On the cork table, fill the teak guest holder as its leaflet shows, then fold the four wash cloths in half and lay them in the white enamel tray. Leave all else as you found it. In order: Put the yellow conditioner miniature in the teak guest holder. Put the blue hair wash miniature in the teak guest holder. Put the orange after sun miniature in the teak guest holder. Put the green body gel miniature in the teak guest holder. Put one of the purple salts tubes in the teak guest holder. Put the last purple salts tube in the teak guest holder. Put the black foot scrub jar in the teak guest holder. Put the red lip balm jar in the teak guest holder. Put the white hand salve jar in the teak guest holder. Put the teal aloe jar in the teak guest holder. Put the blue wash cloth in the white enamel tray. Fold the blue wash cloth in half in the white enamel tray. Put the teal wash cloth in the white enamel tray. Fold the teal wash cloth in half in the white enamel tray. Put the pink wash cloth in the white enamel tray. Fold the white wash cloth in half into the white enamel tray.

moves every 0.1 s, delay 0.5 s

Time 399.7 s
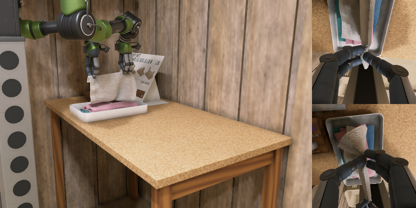C512 R461536601503600501557499418000t500493642i512509645m488509645e431486509 L428538578500600503557503418000t500507641i512491645m488491644e332483589

L499501499
hold
hold
L499500499
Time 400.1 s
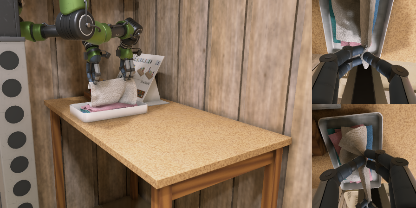C512 R463543599503600500557499418000t500493642i512509645m488509645e431486508 L430545576501600503557502418000t500507641i512491645m488491644e333483589

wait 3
R499497500500501500500t500516492i500486494m500485494 L498498500500501500500t500486493i500513494m500513494
R498494501500503500500t500513494i500489495m500488495 L498495501t500489495i500511496m500511496
R497489503500505500500t500510495i500491496m500490496 L497489503500502500500t500491497i500509497m500509497
R495484504500506500500t500509496i500492497m500491496 L496484504500503500500t500493497i500508497m500507497
R494479506500508500500t500508497i500493498m500492497 L495479506500503500500t500493497i500507497m500507497
R493476507499509500500t500507497m500493497 L494477507500504500500t500494498m500507498
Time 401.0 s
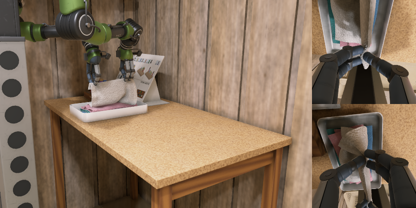C512 R463543599503600501557499418000t500493642i512509645m488509645e431486508 L430546576501600503558502418000t500507641i512491645m488491644e333483589

R492475509500510500500i500493497 L493476509501504500500i500506498m500506498
R492476511500510500500t500506497i500494497 L492476511501504500500t500495498
R491477512501510500500t500506498i500494498 L491477512501504500500
R490477513501510500500m500493498 L491478513501504501500
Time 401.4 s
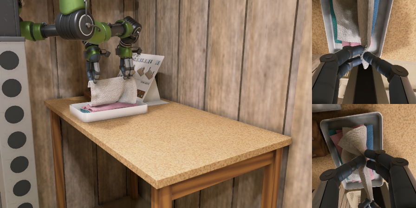C512 R462540600503600500553499415000t500493642i512509645m488510645e431486508 L429542577501600503556502417000t500507642i512491645m488491645e333483589

R490478513501510500500 L490478513501504501500
R490479514501510500500 L490479513501504501500
R490480515501509500500 L489480515501504501500
R488481516501509501500 L489481516501503501500
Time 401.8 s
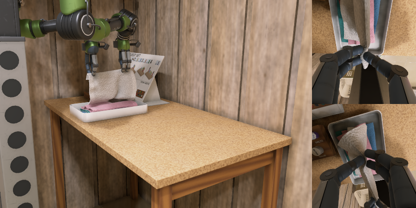C512 R460532603503600499543498410000t500492643i512509645m488510646e431486509 L427534581501600503552502414000t500507643i512490646m488491645e331483588

R488483517501509501500 L488482517501503501500
R487485518501509501500 L487484517501503501500m500505498
R487487518502508500500 L487486517501503501500
R488489517502506500500 L487488516501503501500
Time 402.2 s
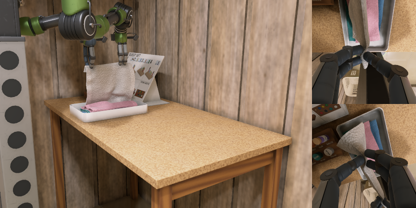C512 R456524608503600500531499405000t500492643i512509646m488510646e432486511 L424526586501600504547503412000t500507643i512490646m488491645e331482585

R489492515 L488492515501502501500t500495499
R490495514501502501500 L490495513501501501500
R491498511501501501500 L491497511501500502500t500495498
R493498509 L493497509t500495498m500506498
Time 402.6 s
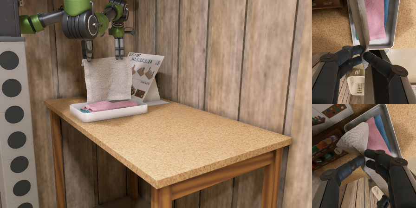C512 R452518614502600501521500402000t500492643i512509646m488510646e433486516 L420520592500600504544504410000t500507643i512490646m488491645e331482582

R495499506 L495498506501500501500
L497499503
R499499501 L498499500501500500500
hold
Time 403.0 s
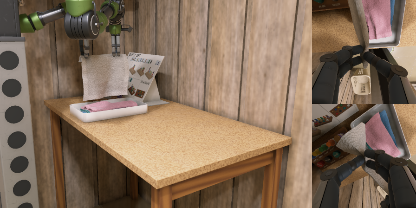C512 R448515620502600502515502401001t500492643i512509646m488510646e434485521 L415516598500600505541505409000t500507643i512490646m488491646e331482580

Lt500494498
hold
hold
L499500499i500508497m500507497
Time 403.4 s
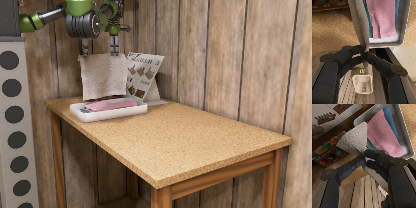C512 R446515623501600503515503401000t500492643i512509646m488510646e434485523 L414516601498600506541506409000t500507643i512490646m488491646e332482578

hold
hold
hold
hold
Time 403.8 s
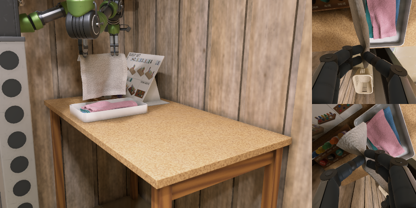C512 R446515623501600503515503401001t500492643i512509646m488510646e434485523 L413516601498600507542507409000t500507643i512490646m488491646e331482578

hold
hold
hold
hold
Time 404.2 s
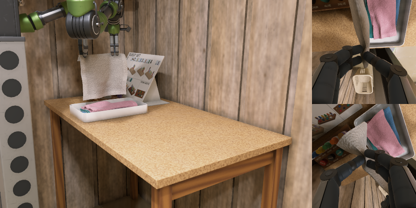C512 R446515623501600503515503401001t500492643i512509646m488510646e434485523 L413516601498600507542507409000t500507643i512490646m488491646e331482578

hold
hold
hold
hold
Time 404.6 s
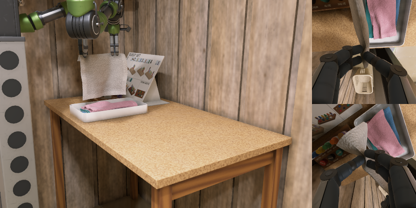C512 R446515623501600503515503401001t500492643i512509646m488510646e434485523 L413516601498600507542507409000t500507643i512490646m488491646e331482578

hold
hold
hold
hold
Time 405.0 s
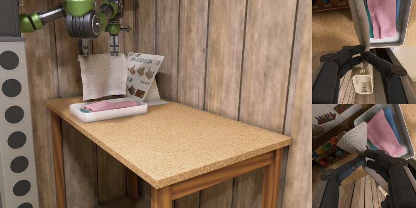C512 R446515623501600503515503401001t500492643i512509646m488510646e434485523 L413516601498600507542507409000t500507643i512490646m488491646e331482578

hold
hold
hold
R499501499501499500500 L499502499501501500500
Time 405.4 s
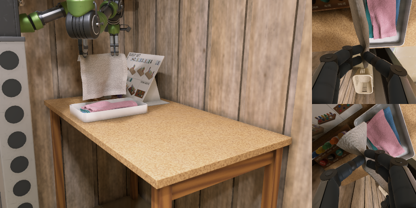C512 R446515623501600503515503401001t500492643i512509646m488510646e434485523 L413516601498600507542507409000t500507643i512490646m488491646e331482578

R499504499502497500500 L499504498
R499509498502493500500 L499510498502503501500
R500513497503491500500 L499514497502504501500
R503514493503490500500 L502515493502505500500
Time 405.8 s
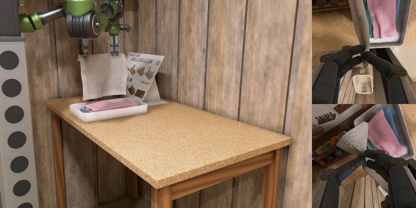C512 R446515623501600503515503401001t500492643i512509646m488510646e434485523 L413516601498600507542507409000t500507643i512490646m488491646e331482578

R506513488502492500500 L505514488502504500500
R510509484501495500500 L509510483501503500500
R512506480 L511506480
R513503479 L512503479
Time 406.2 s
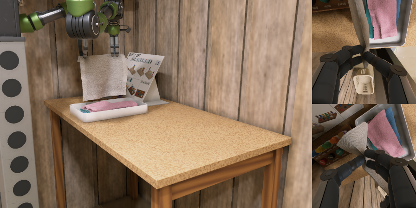C512 R446516623501600504519504402001t500492643i512509646m488510646e434485522 L413517601498600508540508409000t500507643i512490646m488491646e331482579

R513503479 L512503478499500499500
R513503479499500500500 L512503479
R512504480 L512504479498500499500
R511507481498500500500 L511507480
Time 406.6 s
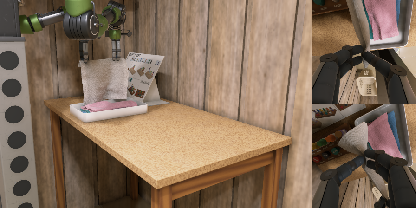C512 R448521620500600507528507404000t500492643i512509646m488510646e433485517 L415523598498599510535510407000t500507643i512489646m488491646e330482581

R511511482498500499500 L511511481497500499500
R510514483497500499500 L510514483497500499500
R510516484497500499500 L509516485497500499500
R509517486497500499500 L508517486497499499500
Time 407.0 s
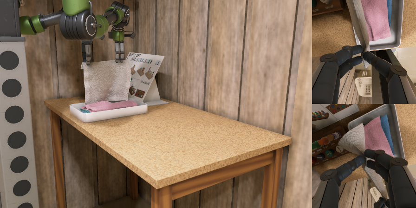C512 R453522613500600507529507405000t500492643i512509646m488510646e432486512 L420524591498600510535510407000t500507643i512489646m488491646e331483584

R508518487497500499500 L507518487497498499500
R507519488497500499500 L506520488497497499500
R506520489 L505521489498497499500
R505521491499499499500 L504522490499497499500
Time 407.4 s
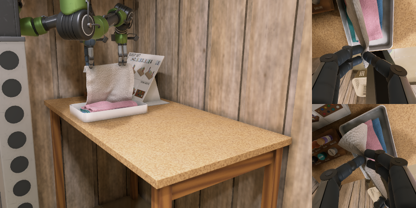C512 R457526607500600504529504404000t500492643i512509646m488510646e431486508 L424528584499600507535507407000t500507643i512489646m488491646e334483587

R504522492 L504521492
R503519494500498499500 L503519493500498499500
R502516495500498500500 L502516495
R501511497 L500511496
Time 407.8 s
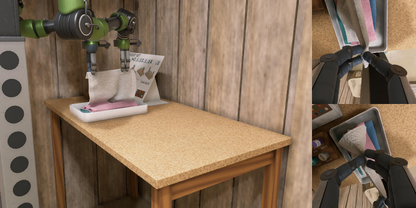C512 R460532603501600501529501404000t500492643i512509646m488510646e430486506 L427533580500600504537504407000t500507643i512489646m488491646e335484588

R501507498500499500500 L500507497500499500500
R500503499
hold
hold
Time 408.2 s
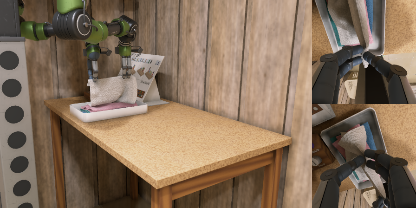C512 R462540599502600500530499405000t500492643i512509646m488510646e429486505 L429541577500600503540502408000t500507643i512490646m488491646e336484589

hold
hold
hold
hold
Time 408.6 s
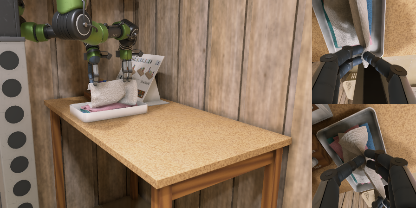C512 R463544598502600500532499405000t500492643i512509646m488510646e429486505 L430545576501600503542502409000t500507643i512490646m488491646e336484589

R500499499
R500498499 L499499499
R500497498 L500497498
R501494496 L501494497
R502492495 L502491495499500500500
R504491493499500500500 L503490493
R504491491 L504489491
R506492490 L506490490
R506494489500500501500 L506492489
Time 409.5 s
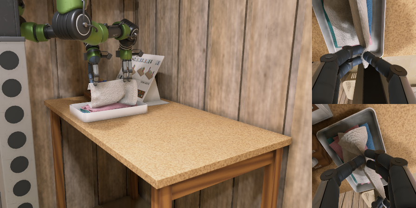C512 R463544598502600500532499405000t500492643i512509646m488510646e429486505 L430545576501600503542502409000t500507643i512490646m488491646e336484589

R506496489 L506494489499500501500
R505498490 L505496490
R504498493 L504497493
R502499496 L502498495
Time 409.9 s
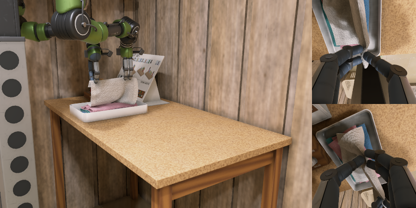C512 R464541596502600499532498405000t500492643i512509646m488510646e428486504 L431542574501600502542501409000t500507643i512490646m488491646e338484589

hold
hold
hold
hold
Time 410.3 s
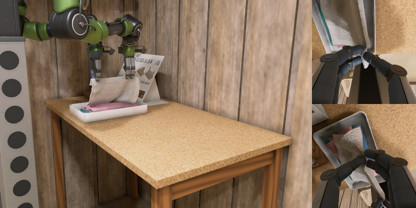C512 R467539592501600499532499405000t500492643i512509646m488510646e427485502 L434539570500600501542501409000t500507643i512490646m488491646e341485590

hold
L498500500
hold
hold
hold
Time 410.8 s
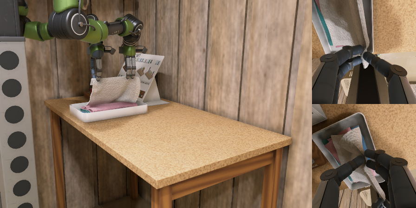C512 R467539592501600499532499405000t500492643i512509646m488510646e427485502 L435539569500600501542501409000t500507643i512490646m488491646e342485590

R500500499
R501500498500501500500
R502499495500502500500 L500500499500501500500
R503499493500503500500 L500499498501502500500
R504499491499503500500 L500499498501503500500
R505499490499503500500 L500500498
R504502493 L499502500
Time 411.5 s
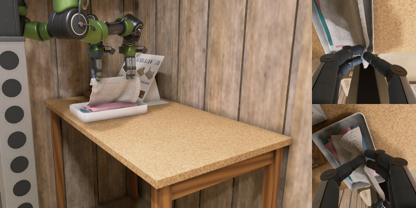C512 R467539592501600499532499405000t500492643i512509646m488510646e427485502 L435539569500600501542501409000t500507643i512490646m488491646e341485590

R501505497500502501500 L498505501
R498508501500500501500 L497507503
R496509504 L496508504
R495509506 L496509504500499500500
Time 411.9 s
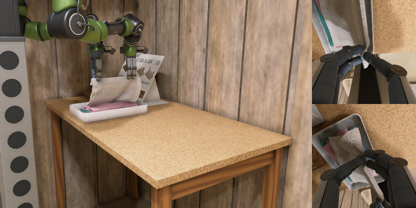C512 R469539589501600498529498404000t500492643i512509646m488510646e426485501 L435539569500600502540502408000t500507643i512490646m488491646e342485590

R495509506500499499500 L496509504
R495509506500499500500 L496509504500499501500
R496509505501498500500 L496509504500499501500
R496508505 L496508503500499500500
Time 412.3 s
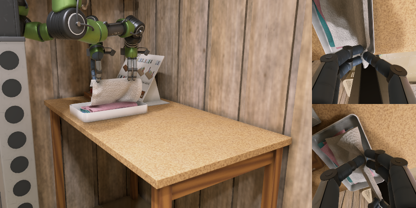C512 R469541588500600498527498404000t500492643i512509646m488510646e426485501 L435541569500600502539502408000t500507643i512490646m488491646e342485590

R496507504 L497506503500499500500
R497504503 L497504502
R498503501 L498503501
R499501500
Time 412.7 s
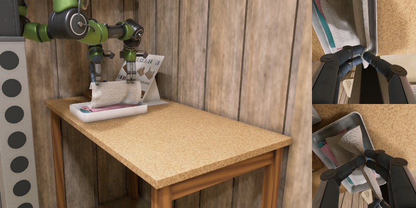C512 R468545591500600498529498404000t500492643i512509646m488510646e427485502 L433544571499600501540502408000t500507643i512490646m488491646e341485590

hold
hold
R499501500500499500500 L499500500500499500500
R499503501 L498502501501499500500
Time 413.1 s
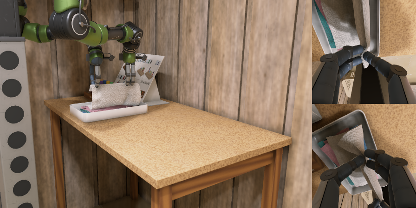C512 R467547592500600498530498405000t500492643i512509646m488510646e427485503 L433547573499600501541502409000t500507643i512490646m488491646e340485590

R498506503501497501500 L497506503501498500500
R497509505502496501500 L496509504502498501500
R496512507503495501500 L496512506502497501500
R495514508503494501500 L495513508503497501500
R494514509503494501500 L493514509503496501500
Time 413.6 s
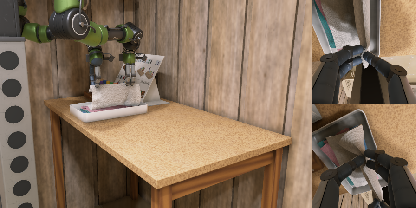C512 R467548592500600498531499405000t500492643i512509646m488510646e427485503 L432547573498600501542502409000t500507643i512490646m488491646e340485590

R493514510503495501500 L493513510503496502500
R492512511504495502500 L492512511503496502500
R492512511504495502500 L492511512504497502500
R491510512504494502500 L491510512504498502500
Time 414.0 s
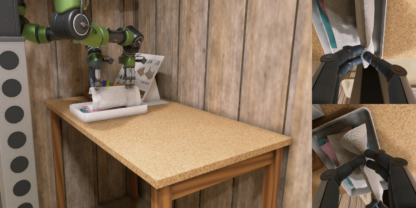C512 R466551594498600500535501406000t500492643i512509646m488510646e428486504 L431551575497600503544504410000t500507643i512490646m488491646e339484589

R491509513504494502500 L491509512504499502500
R492507512504495502500 L491507511503500502500
R493505510503496501500 L493505510503500502500
R495503506502497501500 L495503507
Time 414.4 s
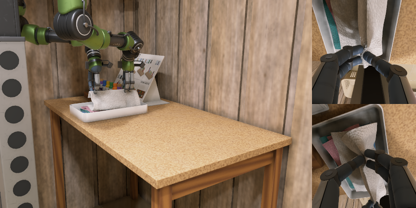C512 R464556598497600504541505409000t500492643i512509646m488509646e430486506 L429555578495600506548508413000t500507643i512490646m488491646e338484589

R497502504 L497502504
R498501501 L498501501501500500500
hold
L499499499
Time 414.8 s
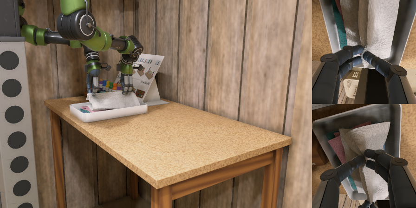C512 R460560603493599508547511413000t500492643i512509646m488509646e431486509 L426559583492599511549513414000t500507643i512490646m488491646e337484589

hold
hold
hold
Rt500505498i500495498m500495497 Lt500495498i500506498m500506498
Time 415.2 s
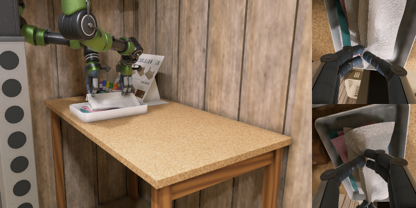C512 R459561604492599509549512414000t500492643i512509646m488509646e432486511 L425560585491599513549515414000t500507643i512490646m488491646e337484588

Rt500496500i500503500m500503499 Lt500505500i500498499m500497499
Rt500484502i500514501m500514501 Lt500517502i500486500m500486500
Rt500479502i500519501m500519501 Lt500522502i500481500m500481500
Rt500482502 Lt500519502i500483501m500483501
hold
Ri500504500 Lt500504500
Rt500499500 Lm500499500
hold
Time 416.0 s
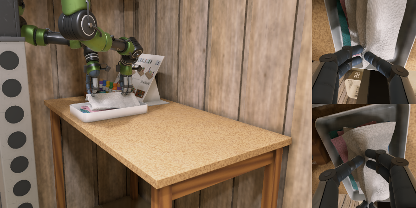C512 R459561604492599509549512414008t500488644i512512646m488513646e432486511 L425559585491599513549515414007t500512644i512488646m488488646e337484588

hold
R499498500t500499500i500501500m500501500 L499499499m500499500
R500496500 L499497499
R500492500t500498500i500502500m500502500 L500493499499500499500t500502500i500498500m500498500
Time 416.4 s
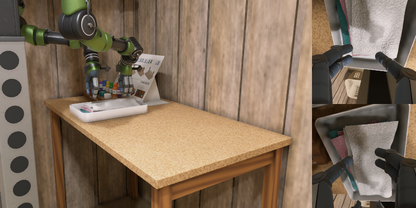C512 R459561604492599509549512414041t500470646i512528647m488528647e432486511 L425559585491599513549515414042t500530646i512471647m488471646e337484588

R501486501499499499500 L500487500
R502481502498499498500t500497500i500503500m500503500 L501481500498499499500t500503500i500496500m500497500
R504476504497498497500 L503477500497498498500i500497500
R505474505496497497500t500496500i500504500m500504500 L505475501496497497500t500504500i500496500m500496500
R506472507495496496500 L507475501495496496500t500503500
R506473507495495496500t500497500i500503500m500503500 L508476502495496496500t500503500i500497500m500497500
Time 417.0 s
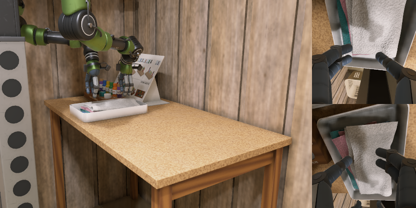C512 R459559605492599509549512414044t500469646i512530647m488530647e432486511 L425558585492599512549515414044t500531645i512470647m488470646e336484588

R505477506495496496500m500502500 L508480502495496497500
R503483505496497497500i500502500m500502500 L507484501496497497500m500498500
R502488503497498498500 L505489500497497498500t500501500
R501492502 L502493499
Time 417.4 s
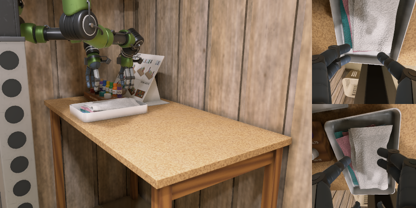C512 R461551606496600505552507415051t500466646i512533647m488533647e433486512 L427550585494600508552510415050t500534645i512467647m488467646e335484588

hold
R500498500500499500500
R499500499
hold
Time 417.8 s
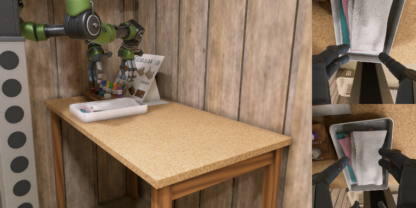C512 R463543609500600500556500417055t500464646i512535647m488535647e435485516 L430543586498600502556503417054t500536645i512465647m488465646e335484586

hold
hold
R500498497t500498500i500502500m500502500 L500498498t500502500i500498500m500498500
R501495495t500496500i500504500m500504500 L500496495t500504500i500495500m500496500
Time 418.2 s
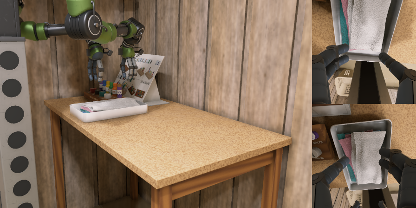C512 R463542609501600499557499418055t500464646i512536647m488536647e435485518 L430542586499600501557502418055t500537645i512465647m488464646e335484586

R502491491t500494500i500506500m500506500 L501491491t500506500i500494500m500495500
R504488488t500496500i500503500m500503500 L501488486t500504500i500496500
R505484484t500491500i500508500m500508500 L501484482t500508500i500492500m500492500
R505482482t500496500i500504500m500504500 L502482479t500504500i500496500m500496500
R505481480t500489500i500511500m500511500 L502481478t500511500i500489500m500489500
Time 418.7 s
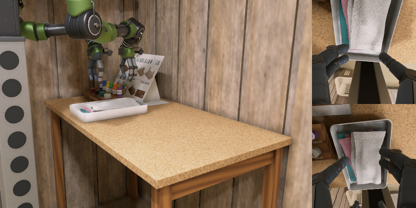C512 R463542609501600499557499418057t500463646i512537647m488536647e435485517 L430542586499600501557502418057t500538645i512464647m488463646e335484586

R506480481t500497500i500504500m500504500 L502480478t500503500i500496500m500496500
R506480480t500489500i500511500m500511500 L502480478t500510500i500490500m500489500
R506481480t500496500i500505500m500505500 L502480479t500504500i500496500m500496500
R506481480t500488500i500512500m500512500 L503480478500500499500t500511500i500489500m500489500
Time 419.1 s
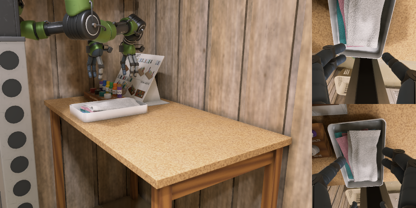C512 R465537604501600499557499418071t500455646i512543647m488543647e434486515 L431537581499600501557502418071t500545645i512457647m488457646e335484588

R506480481t500495500i500505500m500505500 L502481478t500504500i500496500m500496500
R506480481t500488499i500511499m500512499 L502481478t500511500i500489500m500489500
R505481481t500495499i500505499m500505499 L502481478t500504500i500496500m500496500
R505483483t500488500i500512500m500512500 L502483481t500511500i500488500m500489500
